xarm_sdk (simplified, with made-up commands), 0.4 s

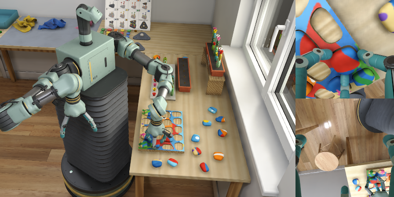R 279 -360 262, 0 0 -100, 17 99 0, 142, tips 0 -82 147, 71 41 147, -71 41 147. L 519 -66 34, 0 0 -100, 41 -91 0, 52, tips 0 34 146, 29 -17 146, -30 -17 146. Base. Camera 1037 -974 1181, -42 66 -63, 83 55 2
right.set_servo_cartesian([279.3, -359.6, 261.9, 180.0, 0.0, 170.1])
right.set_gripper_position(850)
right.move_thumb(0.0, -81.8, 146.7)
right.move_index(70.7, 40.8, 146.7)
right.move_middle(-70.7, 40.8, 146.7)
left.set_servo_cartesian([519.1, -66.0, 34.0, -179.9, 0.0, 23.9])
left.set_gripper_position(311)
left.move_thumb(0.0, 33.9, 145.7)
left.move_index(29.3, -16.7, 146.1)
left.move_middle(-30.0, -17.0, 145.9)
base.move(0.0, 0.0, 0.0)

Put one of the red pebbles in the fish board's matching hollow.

right.set_servo_cartesian([279.3, -359.5, 261.9, 180.0, 0.0, 170.1])
left.set_servo_cartesian([519.5, -65.2, 39.4, -179.9, -0.1, 23.9])
left.set_gripper_position(334)
left.move_thumb(0.0, 35.5, 145.7)
left.move_index(30.8, -17.1, 146.1)
left.move_middle(-31.1, -17.6, 145.9)
